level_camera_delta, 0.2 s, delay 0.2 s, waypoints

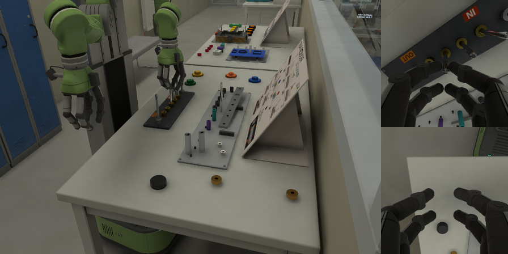R -280 379 716, 0 100 0, 27 0 96, 26, tips 18 -21 147, 18 21 147, -18 21 147, -18 -21 147. L -80 442 1104, 1 100 -2, 78 1 63, 8, tips 18 13 147, 18 -11 147, -18 -8 146, -18 8 146. Base. Camera 544, -1 49 87, 100 3 0

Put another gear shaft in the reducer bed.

R501500500500500500499t500500500i500500500m500500500r500500500 L500490501500500500510t500506500i500493500m500491500r500509500 B500500500
